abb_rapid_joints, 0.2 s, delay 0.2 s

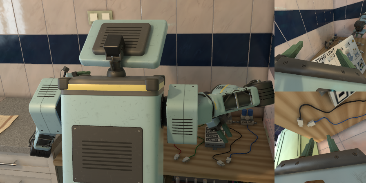R joints 114 64 -120 117 -110 99 -8, 363 -440 116, -16 -52 -84, 90 -42 9, 42. L joints 38 28 13 115 -89 71 -59, 506 252 345, 56 -83 -7, -78 -49 -40, 110. Torso joints 472. Base. Camera -1038 -292 956, 90 18 -39, 17 -98 -6
T_ROB_R: MoveAbsJ [113.7,64.5,-119.8,117.1,-109.8,98.5,-8.0], vmax, fine, tool0;
T_ROB_R: g_MoveTo 42.4;
T_ROB_L: MoveAbsJ [37.8,27.7,13.3,115.0,-88.9,70.8,-58.8], vmax, fine, tool0;
T_ROB_L: g_MoveTo 110.0;
Set_torso [472.0];
Set_base [0.0,0.0,0.0];

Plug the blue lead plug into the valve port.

T_ROB_R: MoveAbsJ [111.7,65.5,-116.6,112.8,-104.6,97.8,4.4], vmax, fine, tool0;
Set_base [0.1,-0.1,0.0];
